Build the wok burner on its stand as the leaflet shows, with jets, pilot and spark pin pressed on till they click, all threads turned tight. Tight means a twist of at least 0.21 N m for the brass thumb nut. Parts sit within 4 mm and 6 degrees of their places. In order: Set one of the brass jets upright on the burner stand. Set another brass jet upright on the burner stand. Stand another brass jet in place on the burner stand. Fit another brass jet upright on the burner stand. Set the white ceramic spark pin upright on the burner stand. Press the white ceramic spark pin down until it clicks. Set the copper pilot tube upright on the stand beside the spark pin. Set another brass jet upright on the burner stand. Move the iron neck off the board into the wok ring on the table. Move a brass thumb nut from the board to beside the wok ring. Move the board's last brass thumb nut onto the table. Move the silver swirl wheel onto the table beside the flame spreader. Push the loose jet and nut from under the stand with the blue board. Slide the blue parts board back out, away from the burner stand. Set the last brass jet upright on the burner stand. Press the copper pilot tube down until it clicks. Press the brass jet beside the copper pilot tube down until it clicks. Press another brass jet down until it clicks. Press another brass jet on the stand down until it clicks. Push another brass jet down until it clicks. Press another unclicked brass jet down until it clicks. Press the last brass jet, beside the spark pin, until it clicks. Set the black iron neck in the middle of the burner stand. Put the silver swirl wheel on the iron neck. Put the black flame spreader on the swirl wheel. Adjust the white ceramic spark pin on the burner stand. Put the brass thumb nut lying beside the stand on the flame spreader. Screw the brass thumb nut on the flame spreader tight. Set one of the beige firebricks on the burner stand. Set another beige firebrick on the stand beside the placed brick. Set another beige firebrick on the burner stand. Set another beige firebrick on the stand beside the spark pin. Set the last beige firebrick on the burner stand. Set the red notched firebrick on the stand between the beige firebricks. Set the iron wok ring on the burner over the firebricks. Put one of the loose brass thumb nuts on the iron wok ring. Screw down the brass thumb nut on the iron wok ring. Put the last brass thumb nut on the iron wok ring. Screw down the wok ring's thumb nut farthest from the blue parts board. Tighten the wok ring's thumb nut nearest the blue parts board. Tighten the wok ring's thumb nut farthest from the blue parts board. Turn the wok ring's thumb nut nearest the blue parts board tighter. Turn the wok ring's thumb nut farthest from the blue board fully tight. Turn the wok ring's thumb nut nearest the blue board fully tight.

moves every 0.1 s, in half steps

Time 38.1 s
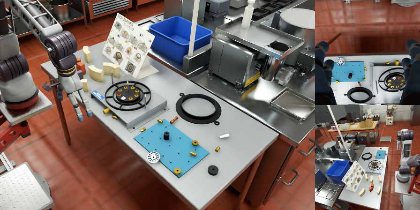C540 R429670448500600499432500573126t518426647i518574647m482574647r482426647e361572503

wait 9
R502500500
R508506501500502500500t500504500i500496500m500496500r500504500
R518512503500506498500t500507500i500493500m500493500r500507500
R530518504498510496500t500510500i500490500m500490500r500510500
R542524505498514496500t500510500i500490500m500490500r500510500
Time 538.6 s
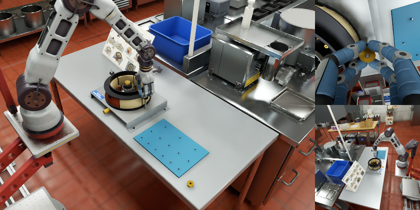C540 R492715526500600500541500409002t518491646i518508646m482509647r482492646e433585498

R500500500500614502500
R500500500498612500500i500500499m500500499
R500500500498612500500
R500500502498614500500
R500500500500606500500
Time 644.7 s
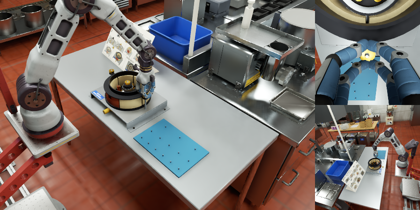C540 R493715526500600500571500570000t521496645i518505647m482504647r482498646e434585498

R498498500500528500500
R498498500500518500500
hold
hold
R498498500500514500500
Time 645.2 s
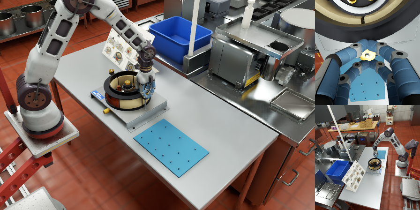C540 R493715526500600500579500561000t521496645i518505647m482505647r482499645e433585498

R498498500500524500500
R498498500500530502500
R498498500500528502500
R498498500500518500500
Rm500466478
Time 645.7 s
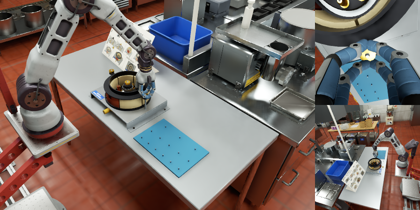C540 R492715526500600500590500544000t521496645i518505647m482506647r482500645e433585498

hold
hold
R498498502500514500500
R498498502500524500500
R498498500500528500500
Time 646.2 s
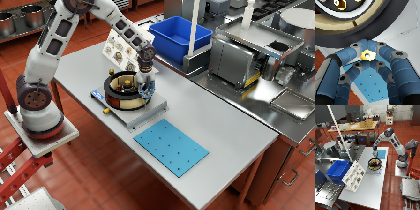C540 R492715526500600500593499536000t521496645i518505647m482506648r482500645e433585498

R500498500500528502500
R500498500500520502500
hold
Rm500465477
hold
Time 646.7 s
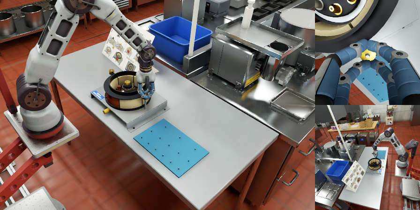C540 R492715526500600500597500523000t521496645i518505647m482507648r482500645e433585498

R498498502500504500500
R498498502500514500500
R500498500500524500500
R500498500500528500500m500465477r500526482
R500498500500528500500
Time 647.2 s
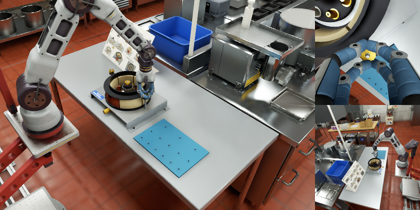C540 R492715526500600500600500508000t521495645i518504647m482509648r482502644e433585498

R500498500500520500500
hold
Rr500524483
hold
R500500500
hold
R500500500500504498500
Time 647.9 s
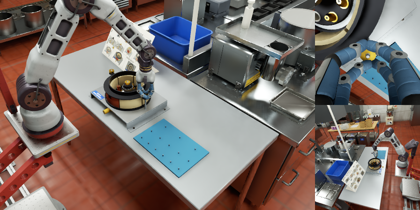C540 R492715526500600500600500503000t521495646i518504647m482509648r482503644e433585498

R500500500500516498500
R500500500500526500500
R500500500500520500500
hold
Rm500462475
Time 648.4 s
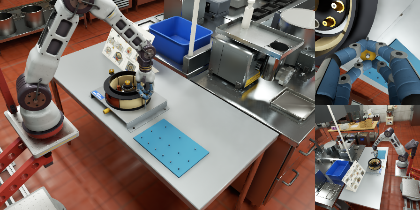C540 R492715526500600500600500491000t520495646i518504647m482509649r482503644e433585499

Rm500463476
hold
hold
hold
hold
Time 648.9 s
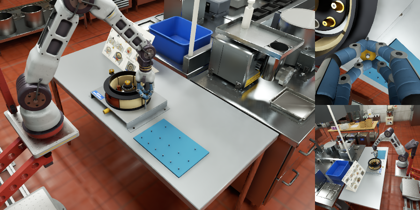C540 R492715526500600500600500491000t520495646i518504647m482509649r482503644e433585499

R500500500500514500500
R500500500500526500500
R500500500500530500500
R500500500500528500500
R500498500500518500500
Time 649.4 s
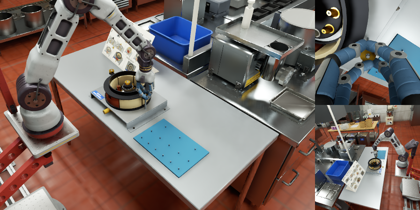C540 R492715526500600500596500473000t520494646i518503646m482512649r482504643e433585498

R500498500500510500500m500460475
hold
hold
Rt498519489i500475482m500464478r500518487
Rt498505496i500492493m500481489r500501497
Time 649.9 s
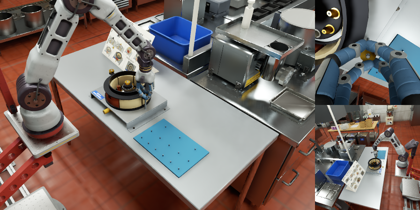C540 R492715526500600501596500473000t520493646i518503646m482512649r482504643e433585498

Rt499489500i500512499m500503496r500480503
Rt499484501i500520501m500511498r500473504
R500496500i500524501r500468505
Rt499492501i500528503r500463507
Ri500532503r500458508
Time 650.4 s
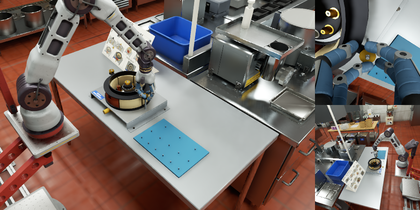C540 R492716526500600501597500474010t519478647i518503642m482522647r482503638e434585498

Ri500536504r500453509
Ri500539504r500447509
Ri500543504r500442508
Ri500546505r500439509
Ri500550505r500437509
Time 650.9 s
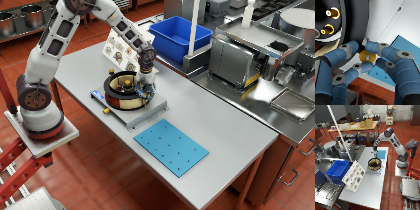C540 R492717526499600502597501474011t519478646i518504640m482523647r482503637e434585498

Ri500551505r500436509
Rt500498501i500553505r500434509
Ri500554505r500432509
Ri500555505
Rt500497501i500556505
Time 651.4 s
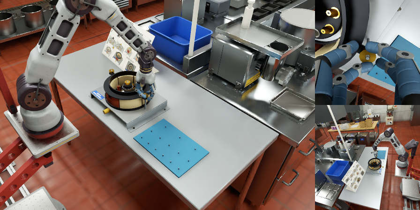C540 R492716526499600501597501475011t519478646i518504641m482523647r482503637e434585498

Ri500557505
Ri500559505
Ri500560505
Ri500561505
hold
Rt499497501
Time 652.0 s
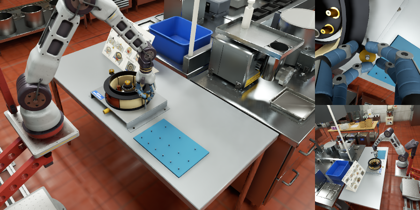C540 R492716526499600501597501475011t518477647i518504641m482523647r482502637e434585498

hold
hold
hold
Rt500498501
hold
hold
hold
hold
Rt501498500
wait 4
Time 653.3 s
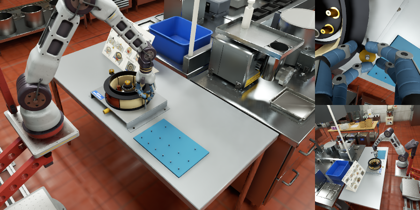C540 R492716526499600501597501475013t519475647i518504641m482523647r482502637e434585498

Rt500500501
Rt500501500
hold
hold
Rt500501500
Rt500501500
hold
Rt500501500
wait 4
Rt499501500
hold
R500490500498508498500
R500490500498496498500
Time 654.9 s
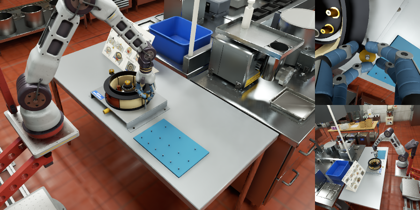C540 R492716526500600501597501476011t518478647i518505641m482523647r482502638e434585498

R498490500498488498500
R494502504496482500500t501499500i500503499r500464502
R498502500498484500500i500471500r500520500
R500500500500492500500i500466500r500534500
Ri500478498r500530498
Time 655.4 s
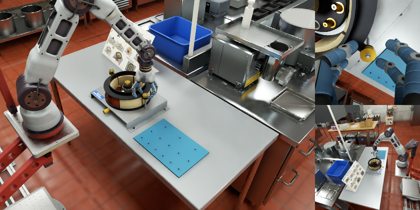C540 R492715526500600500599500489041t519477647i518534648m482523647r482461649e433585498

Ri500489498r500516498
hold
R500492500
R500474500
R493462509500484500500
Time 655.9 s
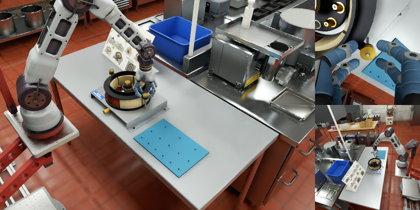C540 R492713526500600500599500489030t519477647i518523646m482523647r482477647e432584498

R477464522500458500500
R466474534500436500500
R461486543500422500500
R459498547500416500500
R455500547500414500500
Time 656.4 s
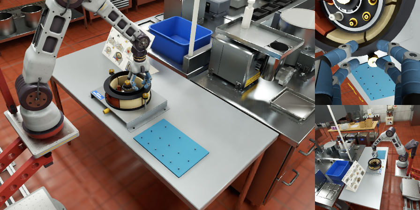C540 R484707535500600500589500546030t519477647i518523646m482523647r482477647e424581500

R455500545500414500500
R457500545500414502500
R457500545500414502500
R457500547500414500500
R457498547502414500500
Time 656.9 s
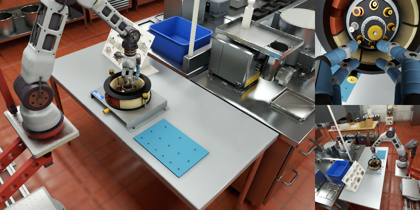C540 R472707547500600500529500596030t519477647i518523646m482523647r482477647e419580505

R457500547502414502500
R457500545500414500500
R457500545500414500500
R457498545500414500500
R457498547500414502500
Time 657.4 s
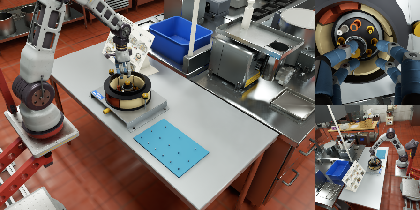C540 R462707558500600500459500591030t519477647i518523646m482523647r482477647e414580510

R457500547500414502500
R457500545502416500500
R457500545502414500500
R455500545500414500500
R457502547500416502500
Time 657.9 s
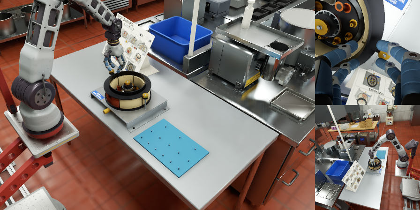C540 R449707572501600500404501526030t519477647i518523646m482523647r482477647e409580515

R459500545500420502500
R470510532500438500500
R483524517502466500500
R494528506
R500516500500498500500
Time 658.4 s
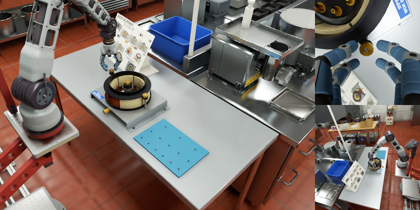C540 R442710579500600500402500481030t519477647i518523646m482523647r482477647e408583521

hold
hold
hold
R500502500500510500500
R500508500500522500500
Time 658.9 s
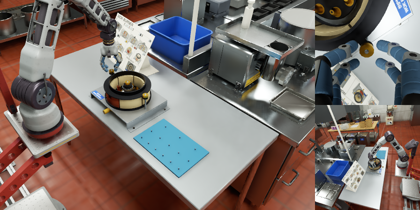C540 R442711579500600500401500486030t519477647i518523646m482523647r482477647e408583521

R500514500500536500500
R502518500500546500500
R502516500500542500500
R502512502500530500500
hold
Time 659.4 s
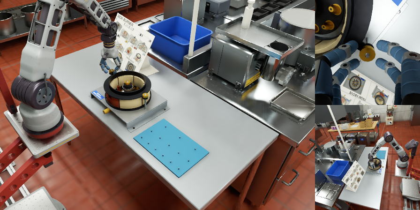C540 R443715579500600500402500518030t519477647i518523646m482523647r482477647e410584523

R500502500500504500500
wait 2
Rt500502500i500499500m500497500r500502500
Rt500505500i500495500m500494500r500506500
hold
Rt500505500i500495500m500494500r500506500
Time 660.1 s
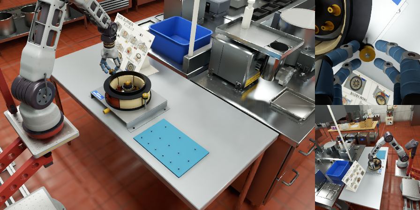C540 R443715579500600500402500519023t519481647i518520646m482519647r482481647e410584523

Rt500505500i500495500m500494500r500506500
Rt500505500i500495500m500494500r500506500
Rt500505500i500495500m500494500r500506500
Rt500505500i500495500m500494500r500506500
Rt500505500i500495500m500494500r500506500
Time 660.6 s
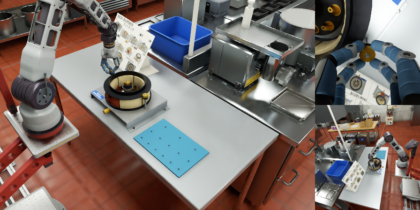C540 R443715579500600500402500519010t519488647i518514647m482511647r482488647e410584523

Rt500505500i500495500m500494499r500506499
Rt500505500i500495500r500506499
Rt500505500i500494500
Ri500494499m500496499
Rt499507497i500491496m500490496r500510496
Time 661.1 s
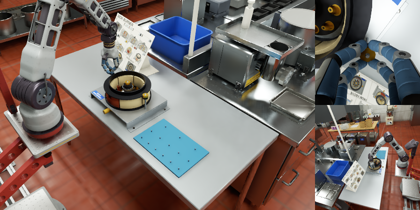C540 R443715579500600500402500519000t519493648i518509648m482508648r482492648e410584523

Rt499515492i500479489m500477489r500522489
Rt499523487i500469481m500467480r500532480
Rt499524486i500469480m500466478r500533479
Rt499523486
hold
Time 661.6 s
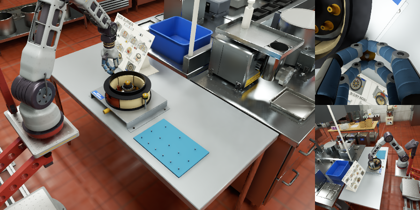C540 R443715579500600500402500519000t520497646i518505646m482503646r482498645e410585524

hold
Rt498520488m500470480
hold
hold
hold
